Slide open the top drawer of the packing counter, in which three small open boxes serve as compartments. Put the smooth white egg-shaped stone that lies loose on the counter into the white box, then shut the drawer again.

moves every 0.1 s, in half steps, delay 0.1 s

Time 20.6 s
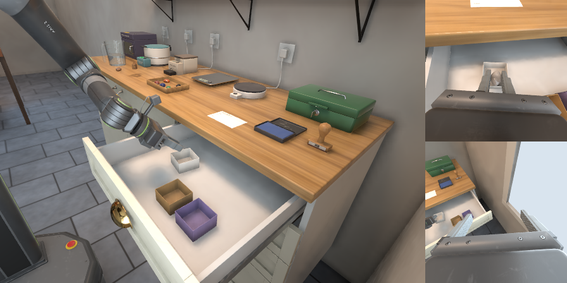C530 R449507268581558512518495402110e359527289 L476598402568564535546500411023e392548436

L521548513500496500500
L517544511500498500500
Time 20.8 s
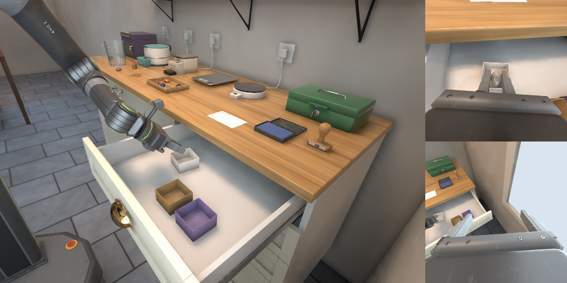C530 R448507268581558512518495402110e359527289 L478602403567564537548500412023e393549435

L515538510
L512532509
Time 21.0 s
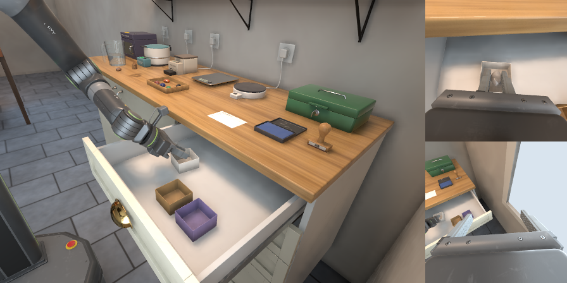C530 R449507268581558512518495402110e359527289 L481608405567564538549500413023e395550432

L508524507
L506516506
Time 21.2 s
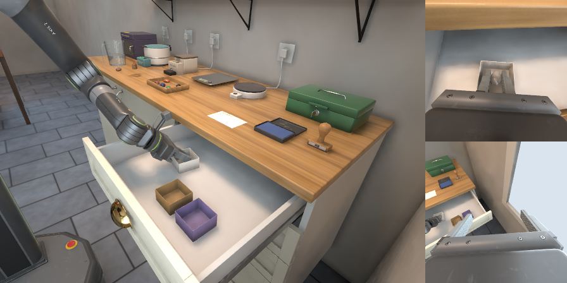C530 R449507268581558512518495402110e359527289 L483611405567565537549500413023e395550431

L502508503
hold
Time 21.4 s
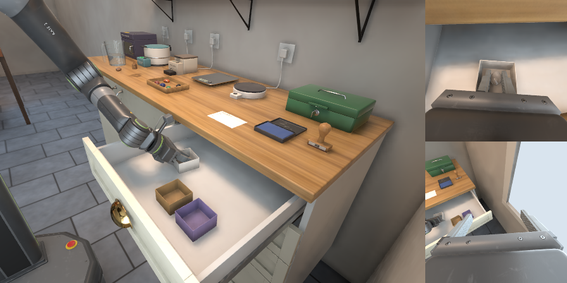C530 R449507268581558512518495402110e359527289 L484614406567565537549500413023e396551431

hold
hold
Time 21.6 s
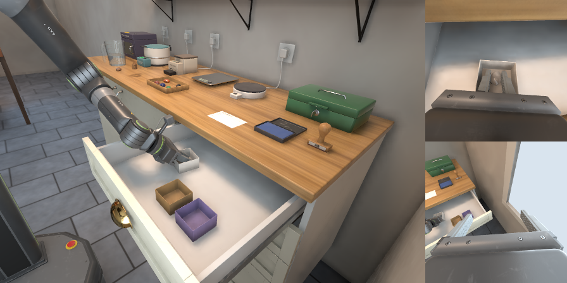C530 R449507268581558512518495402110e359527289 L484614406567565537549500413023e396551431

L497496499500500500510
L497498499500500500506
L498498501
hold
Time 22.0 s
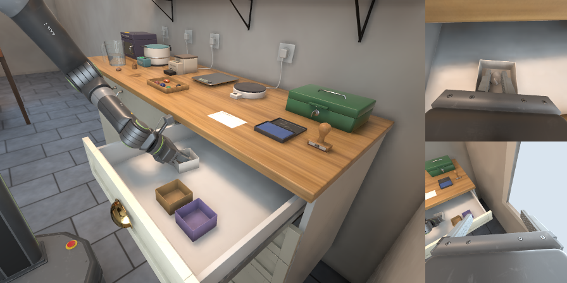C530 R449507268581558512518495402110e359527289 L484614406567565537549500413023e396551431

hold
hold
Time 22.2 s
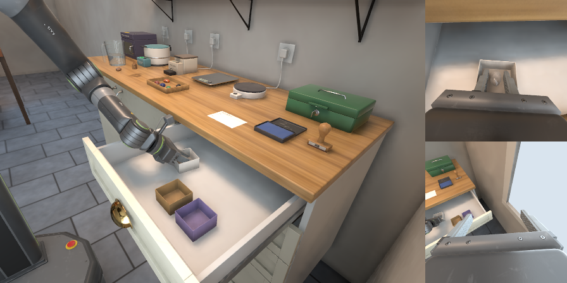C530 R449507268581558512518495402110e359527289 L484614406567565537549500413033e396551431

hold
hold
L494486497
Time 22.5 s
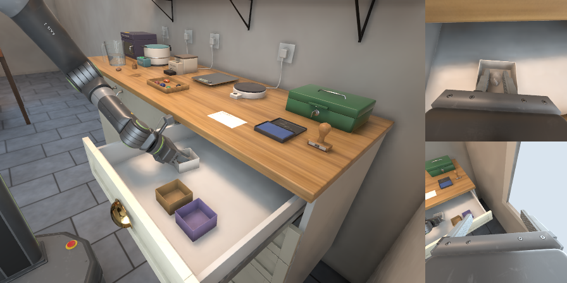C530 R449507268581558512518495402110e359527289 L484614406567565537549500413029e396551431

L486468492
L479456491
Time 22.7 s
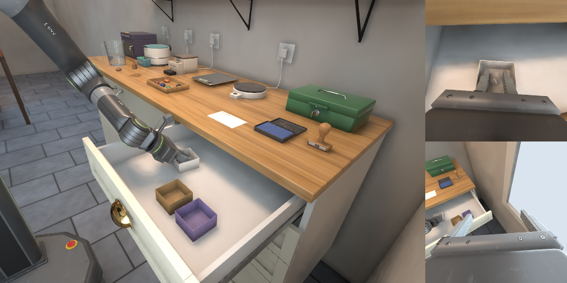C530 R449507268581558512518495402110e359527289 L483611405567565537549500413029e395550432

L478448489
L480444488
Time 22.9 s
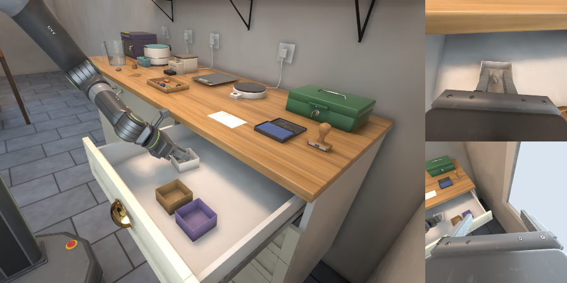C530 R449507268581558512518495402110e359527289 L480605404567565537549500413029e394549434

L483440489
L486446492
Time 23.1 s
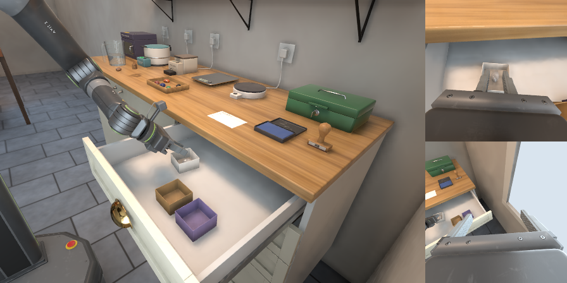C530 R448507268581558512518495402110e359527289 L479600403567565537549500413029e394549435

L490458494
L494472497
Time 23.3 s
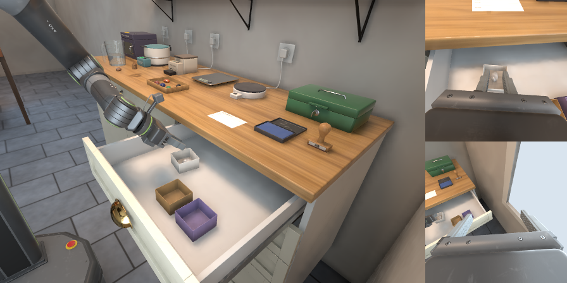C530 R449507268581558512518495402110e359527289 L477594402567565537549500413029e395547438

hold
L497496499
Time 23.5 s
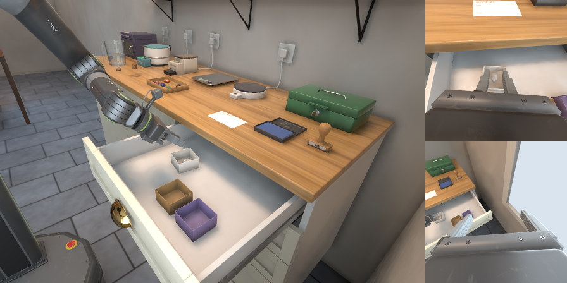C530 R449507268581558512518495402110e359527289 L477593402566565537549500413029e395546438

hold
hold
L491488475498502501500
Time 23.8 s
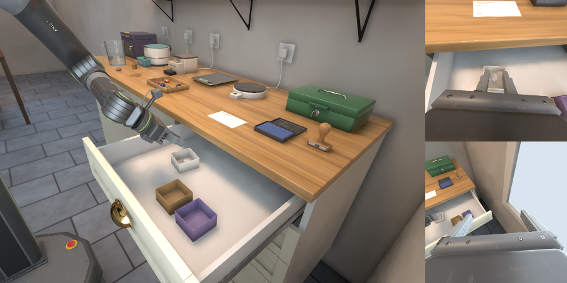C530 R449507268581558512518495402110e359527289 L477593402567565537549500413029e395546438

L483476448497506504500
L477466426498508505500
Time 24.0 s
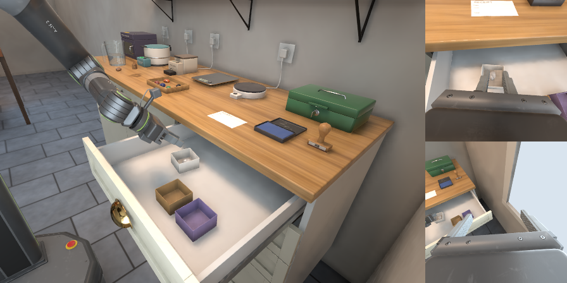C530 R449507269581558512518495402110e359527289 L476590396566566535547500412029e394549435

L475462413498510508500
L474466407496510509500
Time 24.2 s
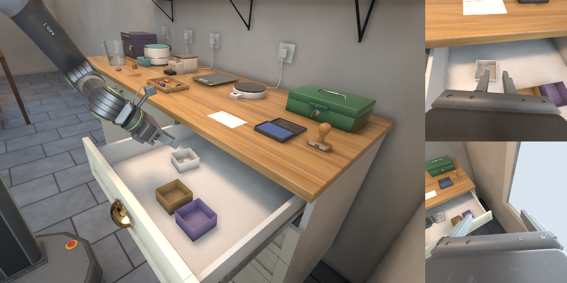C530 R449507268581558512518495402110e359527289 L474587389566568533545500411029e394551432

L473472405498510508500
L471482402498510508500
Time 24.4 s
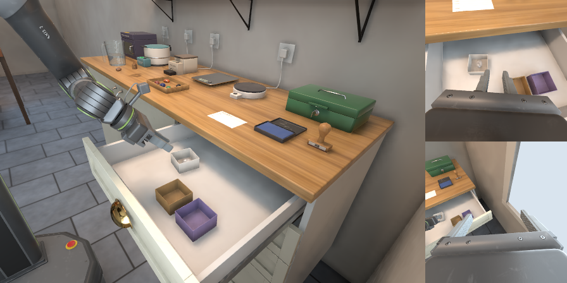C530 R449507268581558512518495402110e359527289 L471584378565570530541501409029e393555424

L470492400496510509503
L470498400496510509500
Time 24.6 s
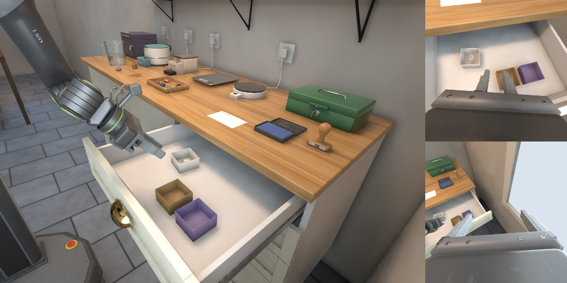C530 R449507268581558512518495402110e359527289 L468582367563573526538501407029e391559412

L471502399498510508500
L470502397497512506500
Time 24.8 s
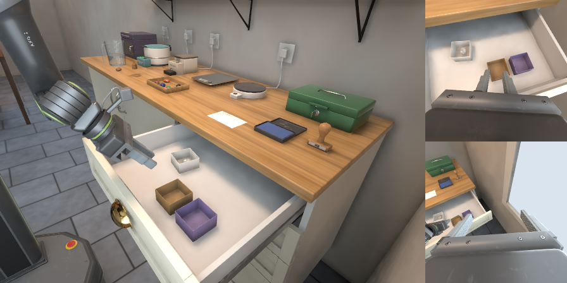C530 R449507268581558512518495402110e359527289 L465582356561576523534501406032e388562401

L469500398495512507500
L468500401496510509500
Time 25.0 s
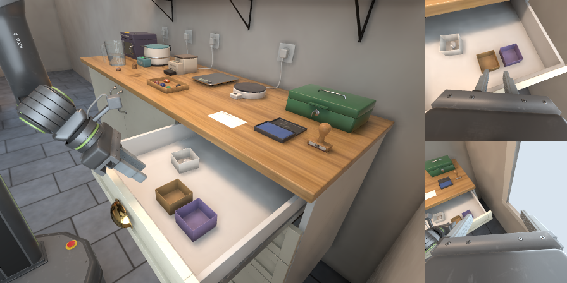C530 R449507268581558512518495402110e359527289 L461583342560578519529501404032e382563384

L471502402498510508500
L474510412497510506500
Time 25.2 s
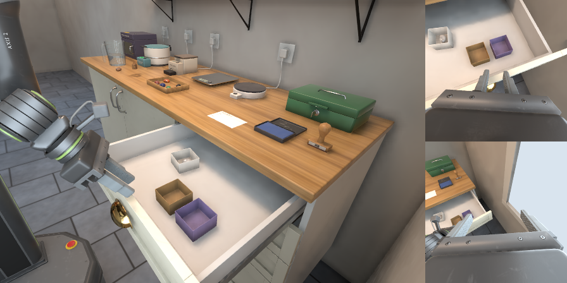C530 R448507268581558512518495402110e359527289 L458583333558580516526501403032e381563379

L476520429497508506503
L483538457497506506500
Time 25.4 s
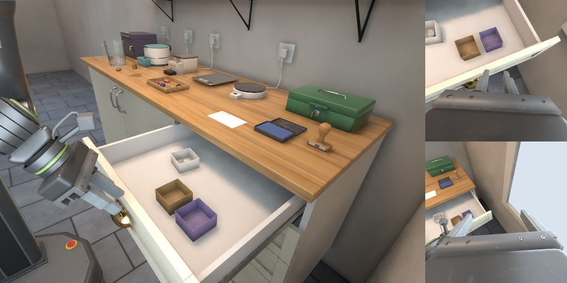C530 R449507268581558512518495402110e359527289 L456585324556581514523501403032e379562371

L492556482496504505500
L498560497497504504500
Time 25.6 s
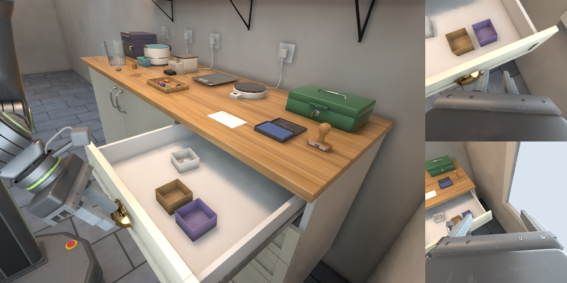C530 R448507268581558512518495402110e359527289 L454590320555583512521500402032e378561368

L502554503499504503500
L511536512
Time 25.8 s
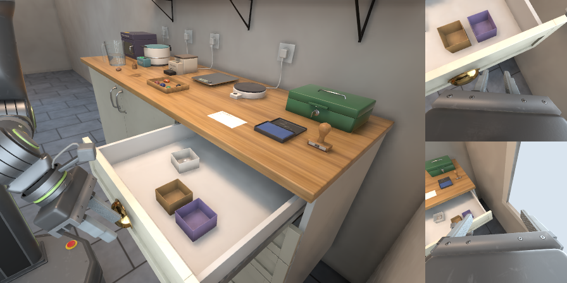C530 R448507268581558512518495402110e359527289 L455597319554584511519500402035e378561369

L521516521
L530504529499500498500
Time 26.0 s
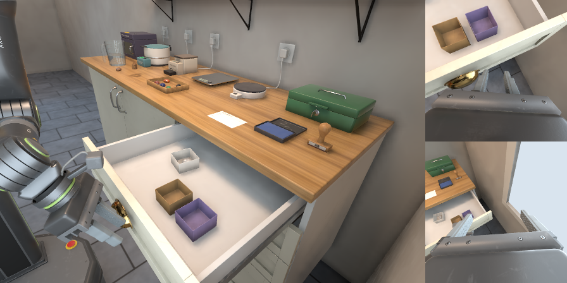C530 R449507268581558512518495402110e359527289 L457600321554584510519500402035e380562371

L538500536500498496500
L555502550503494489500
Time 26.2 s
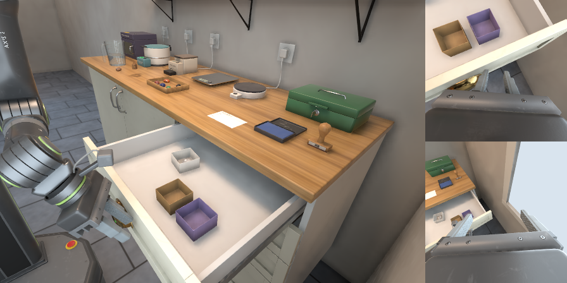C530 R448507268581558512518495402110e359527289 L460601324554584510519500402034e383562374

L569506562506492485500
L577508569506492485500
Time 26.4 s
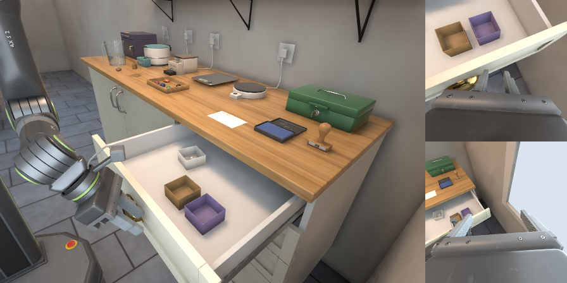C530 R448507268581558512518495402110e359527289 L466601329558581513522500402034e387562378

R501500502 L578510571506490485500
L577510569506490485500
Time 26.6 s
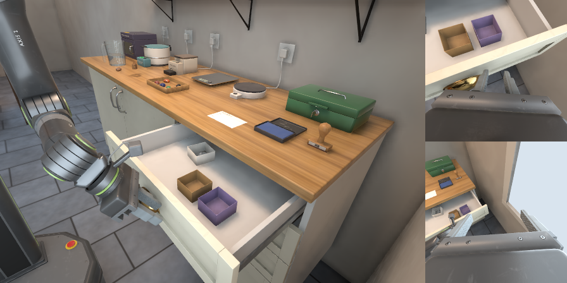C530 R448507268581558512518495402110e359527289 L477602338562576517526501403034e396562385

R498498501 L576508567506490485500
L574506567506490485500
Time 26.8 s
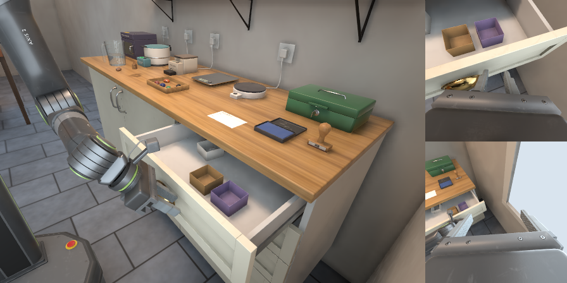C530 R448507268581558512518495402110e359526289 L485603346565572522530501405034e401560389

L574506567505492484500
L574506567503492485500
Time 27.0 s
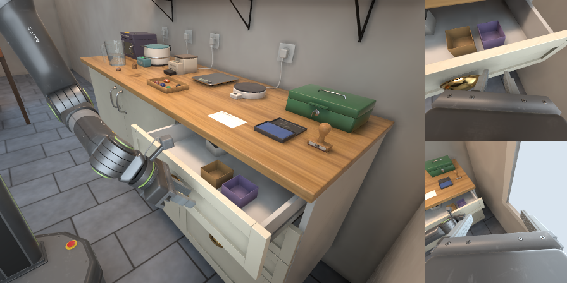C530 R448507268581558512518495402110e359526289 L492603351568569524533501405034e404560391

L574506567504490486500
L571506566506490485500
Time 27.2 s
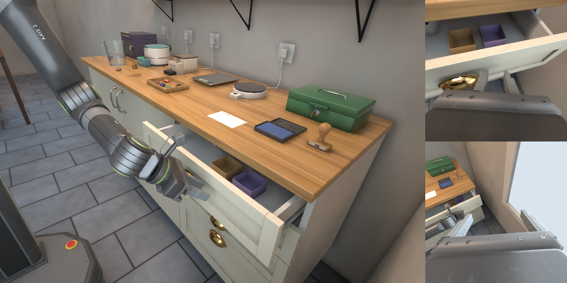C530 R448507268581558512518495402110e359526289 L500604358571565528536501407034e409558394

L568504561506492485500
L559504552504494486500
